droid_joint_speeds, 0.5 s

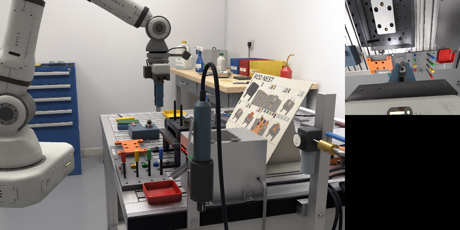R joints -14 9 112 0 59 -6, 482 103 998, 0 0 -100, 34 -94 0, 15. Torso joints 419. Camera 626 -976 1190, -9 97 -21, 100 9 -1

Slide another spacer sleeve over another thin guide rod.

[-0.30, 0.23, -0.48, 0.00, 0.25, 0.30, 1.00, 0.000]
